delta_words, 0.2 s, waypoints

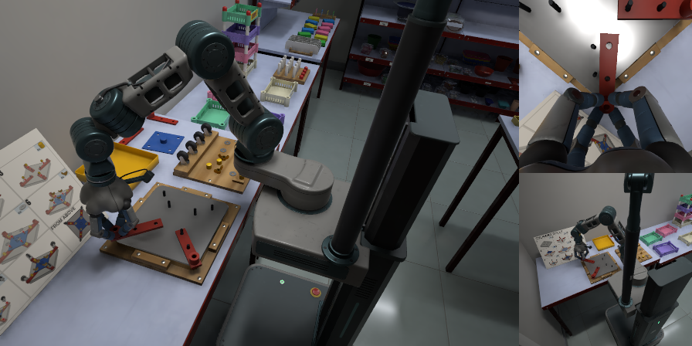R -299 670 565, 0 100 0, -29 0 -96, 18, tips 0 -16 156, 19 0 156, 0 21 157, -18 0 157. Base. Camera 754, 6 63 77, 100 -9 0

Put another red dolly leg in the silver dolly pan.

R left 1 away 2 tipaway 0 close 15t500527483i462501471m500458469r539501470 B500500500
